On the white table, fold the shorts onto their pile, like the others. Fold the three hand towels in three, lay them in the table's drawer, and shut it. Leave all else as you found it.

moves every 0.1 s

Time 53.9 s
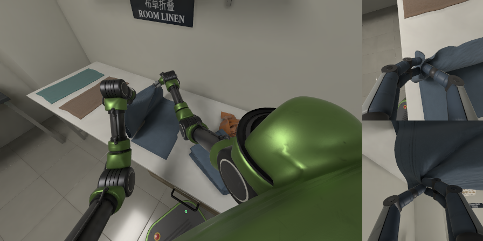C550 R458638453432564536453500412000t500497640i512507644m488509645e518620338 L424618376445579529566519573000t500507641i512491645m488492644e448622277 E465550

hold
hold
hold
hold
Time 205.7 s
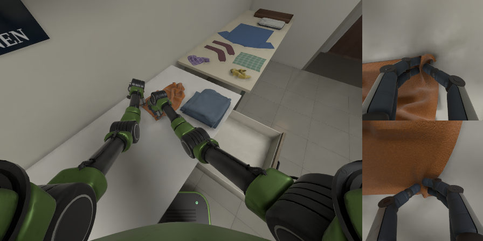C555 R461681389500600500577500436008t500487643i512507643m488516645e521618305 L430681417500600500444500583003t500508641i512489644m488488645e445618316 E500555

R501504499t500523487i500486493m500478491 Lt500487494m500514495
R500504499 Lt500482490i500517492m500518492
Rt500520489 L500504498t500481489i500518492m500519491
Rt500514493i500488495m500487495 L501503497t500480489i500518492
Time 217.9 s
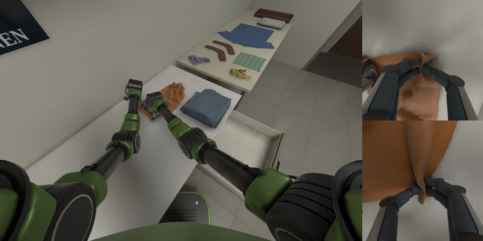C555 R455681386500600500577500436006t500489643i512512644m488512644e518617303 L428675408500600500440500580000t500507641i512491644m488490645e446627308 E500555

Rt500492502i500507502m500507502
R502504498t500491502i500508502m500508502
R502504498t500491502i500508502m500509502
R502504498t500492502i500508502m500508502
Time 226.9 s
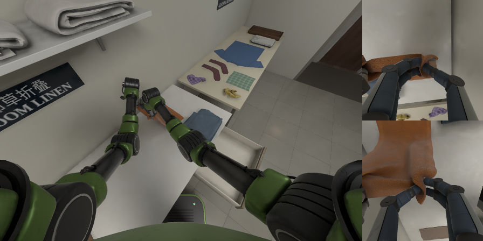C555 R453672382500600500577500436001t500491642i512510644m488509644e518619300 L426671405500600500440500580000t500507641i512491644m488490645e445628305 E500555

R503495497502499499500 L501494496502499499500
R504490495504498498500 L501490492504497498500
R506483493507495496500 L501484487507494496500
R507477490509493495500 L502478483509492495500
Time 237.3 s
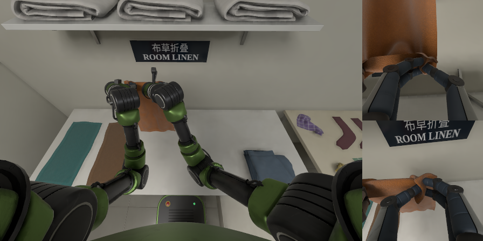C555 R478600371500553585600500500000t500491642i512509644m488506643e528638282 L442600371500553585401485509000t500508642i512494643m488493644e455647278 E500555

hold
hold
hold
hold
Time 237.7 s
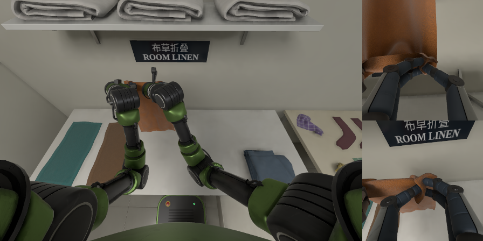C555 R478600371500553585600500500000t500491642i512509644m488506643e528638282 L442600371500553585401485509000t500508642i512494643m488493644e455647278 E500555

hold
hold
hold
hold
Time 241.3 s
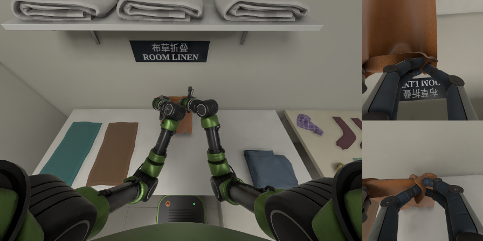C555 R514636381498559580600500503000t500491642i512509644m488506643e553650268 L479636380497559580401486507000t500508642i512494643m488493644e465649269 E500555

R500538459493500499500 L500538459494500499500
R500538459493500500500 L500538460493500499500
R501538459493500500500 L500538460493500500500
R501538460493500500500 L501538461493500500500
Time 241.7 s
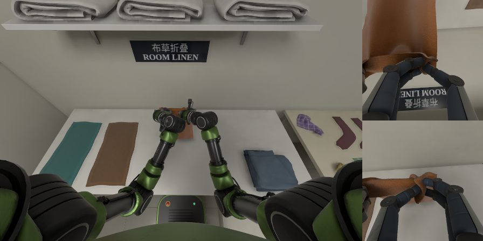C555 R514648369498565576600500503000t500491642i512508644m488506643e556653256 L480648368498565576401487508000t500508642i512494643m488493644e460652258 E500555

R501538461493500500500 L501538461493500500500
R501539461493500500500 L501539461493500500500
R501539461494500500500 L501539461494500500500
R501539460494500500500 L501539461494500500500
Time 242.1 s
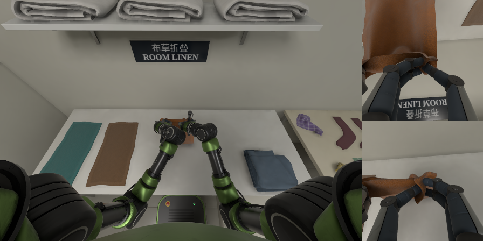C555 R515661357498570571600500503000t500491642i512508644m488506643e560654244 L480661356498570571401487509000t500508642i512494643m488493644e455654248 E500555

R501538460493500500500 L500538460493500500500
R501538460493500500500 L500538460492500500500
R501538461492499500500 L500538460491500500500i500516492
R501539460491499499500 L501539461491500499500
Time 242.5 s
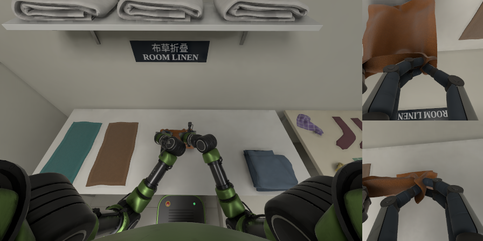C555 R515673345498576565600500503000t500491642i512508644m488506643e565654233 L480673344498576565401488510000t500507642i512494643m488493644e449654240 E500555

R501539461490499499500 L501539461490500499500
R501539460489500500500 L501538461490500499500
R501538460489500500500 L501538460489500500500
R501538460490500500500 L500538460489500500500
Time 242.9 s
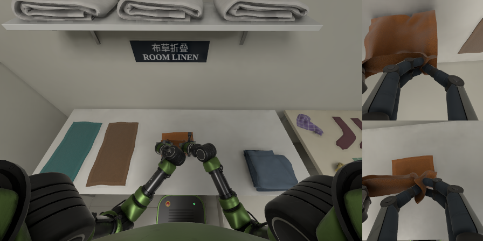C555 R515685333498583556600500503000t500491642i512508644m488506643e569652225 L481685332498582557401490512000t500507642i512494643m488493644e444654234 E500555

R501538460490500500500 L501538460489500500500
R501538460490500500500 L500538461490500500500
R501538461490500500500 L501539461490500500500
R501538461489500500500 L500538461490500500500
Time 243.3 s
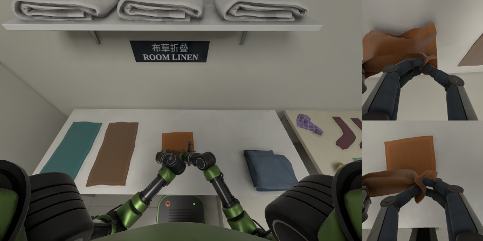C555 R516698320499588547600500503000t500491642i512508644m488507643e573650218 L481698320498588548401491513000t500507642i512494643m488493644e439653230 E500555

R501538461489500500500 L501539461489500499500
R501539461489500500500 L500538461489500499500
R501538461489500499500 L501538461489500499500
R501538460489500500500 L501538461489500500500
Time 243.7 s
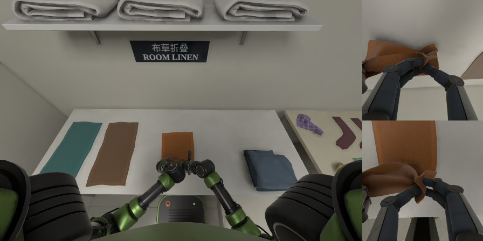C555 R516710308499593537600500503000t500491642i512508644m488507643e577649215 L481710308499593538401494513000t500507642i512494643m488493644e435652228 E500555

R501537460488500500500 L501538460488500500500
R501537459488500500500 L501537460487500500500
R501537459487499500500 L500536459486500499500
R501536459487499500500 L500536459486500499500
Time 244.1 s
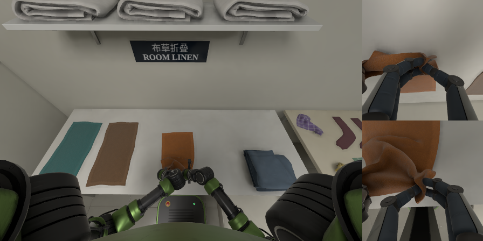C555 R516722296499597524600500503000t500491642i512508644m488507643e580647213 L482722295499597525401496514000t500507642i512494644m488493644e432652228 E500555

R501537460487500500500 L500537460486500499500
R501538462486500499500 L501537462486500500500
R501537466486500499500 L501537467486500500500
R501535472487500500500 L501535472487500500500
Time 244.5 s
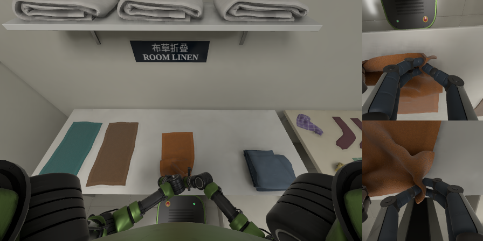C555 R517733284500599510600500503000t500492642i512508644m488507643e582647213 L482733283499599511401498514000t500507642i512494644m488493644e431652230 E500555

R501529480489500500500 L500530480488500499500
R500523486491500500500 L500523486490500499500
R500514492494500500500 L500514492
hold
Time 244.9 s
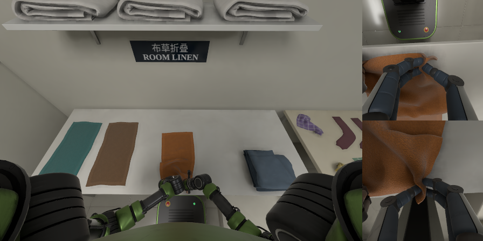C555 R517740279500600501600500503000t500492642i512508644m488507643e580648215 L482741278500600501401500515000t500507642i512494644m488493644e433652231 E500555

R500503498
hold
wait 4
R499501501 L499501500
L499502501
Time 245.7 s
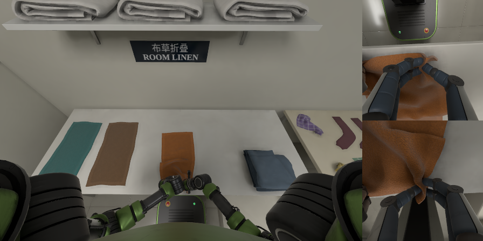C555 R517741279500600500600500503000t500492642i512508644m488507643e580649216 L482741278500600500401500515000t500507642i512494644m488493644e434652231 E500555

hold
hold
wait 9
R500501500 L500501499
R500502500
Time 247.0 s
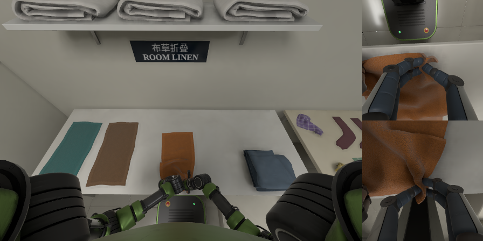C555 R517741279500600500600500503000t500492642i512508644m488507643e580649216 L482741279500600500401500515000t500507642i512494644m488493644e434652231 E500555

L500502499
R500502500
L500502500
R500502499
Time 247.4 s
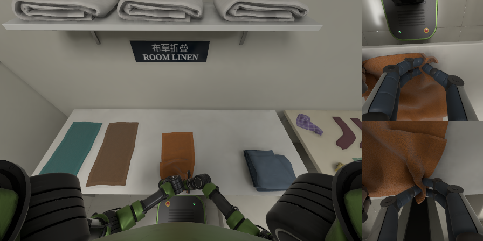C555 R517742279500600500600500503000t500492642i512508644m488507643e579649217 L482742278500600500401500515000t500507642i512494644m488493644e434652231 E500555

R500502499 L499501500t500480489i500515493m500517492
R501502499 L498501500t500482490i500513493m500515493
R502502500t500519490i500485494m500487494 L497501500t500483491i500512494m500514494
R503502500t500515493i500489496m500491496 L496501500t500489495i500507497m500509497
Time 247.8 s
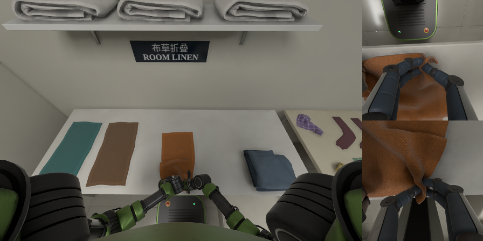C555 R517743279500600500600500503000t500491642i512508644m488507643e579649217 L482742279500600500401500515000t500507642i512494644m488493644e434652231 E500555

R504501500t500513494i500491497m500493497 L496501499t500502501i500497501m500498501
R504498500t500507497i500496498m500497499 L496501499t500509503i500491502m500492502
R504496500t500496501i500505501m500506501 L496501499t500512503i500490502m500490502
R504495500t500490503i500510503m500511503 L496500500t500512503i500490502m500489502
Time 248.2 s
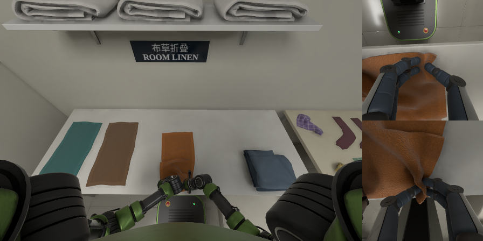C555 R518742279500600500600500503002t500490643i512509644m488509644e579649216 L480743278500600500401500515011t500515644i512486646m488486646e433652230 E500555

R504495500t500488503i500511502m500511502 L496500500t500507501m500493501
R504497500t500489503i500510502m500510502 L496501500t500506500i500494500m500494500
R504498500t500494501 L496501499t500506500i500494500m500493500
R504499500t500495500i500505500m500505500 L496501499t500507500i500493500m500493500
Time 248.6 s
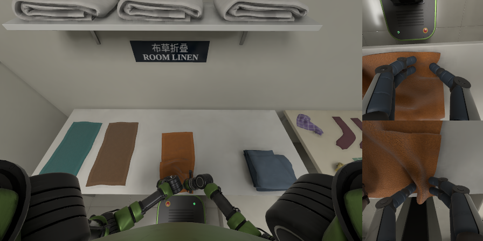C555 R519741280500600500600500503026t500478646i512521647m488521647e579648214 L479743279500600500401500515028t500523645i512478646m488478647e433652229 E500555

Ri500504500m500504500 L496501499t500508500i500491500m500491500
R504500499t500496500i500505500m500505500 L496501500t500507500i500492500m500492500
R504500499t500496500i500504500m500504500 L496501500t500508500i500491500m500491500
R504500499t500495500i500505500m500505500 L496500500i500493500
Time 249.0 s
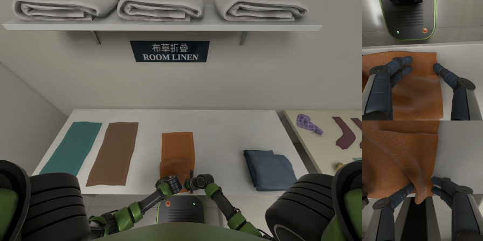C555 R520741279500600500600500503036t500473646i512526647m488526647e579648214 L478743278500600500401500515043t500531645i512470646m488470646e432652229 E500555

R504500500t500496500m500504500 L496501499t500508500i500491500m500492499
R504500500t500495500i500505500m500505500 L496501499t500503500
R504500500m500504500 L496501500i500493500m500493499
R504499500t500495500i500505500m500505500 L496501500m500495500
